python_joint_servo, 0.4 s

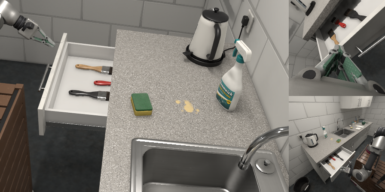R joints -95 46 107 -70 61 32, 436 524 275, 82 2 -57, -49 -46 -74, 0. Camera 734 -918 1186, 9 78 -62, 99 0 14
arm.servo_j([-1.655, 0.796, 1.868, -1.221, 1.067, 0.557])
arm.gripper.move(0.000)

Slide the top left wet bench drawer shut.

arm.servo_j([-1.675, 0.986, 1.733, -1.187, 1.061, 0.862])
